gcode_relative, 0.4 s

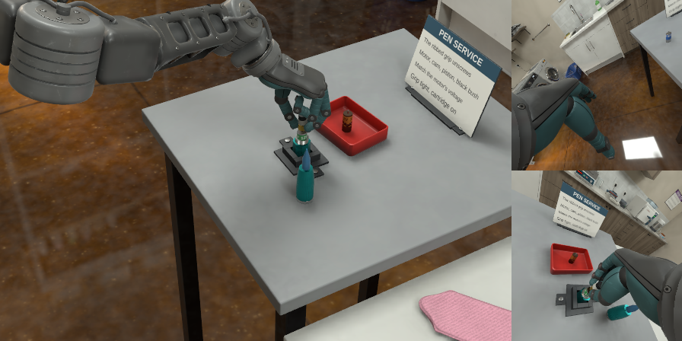R 439 -590 81, 3 -4 -100, 69 -72 4, 6, tips 15 35 124, 24 56 125, 6 56 125, -11 44 55. L 381 -77 137, 0 0 -100, -100 0 0, 96, tips 15 12 123, 21 -106 124, 4 -106 125, -13 -107 122. Camera -370 -1308 916, 53 54 -66, 71 -70 -1

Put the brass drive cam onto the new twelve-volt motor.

T1 G91 G1 X0.7 Y0.1 Z-5.3 A0.0 B0.0 C0.0 S0.0
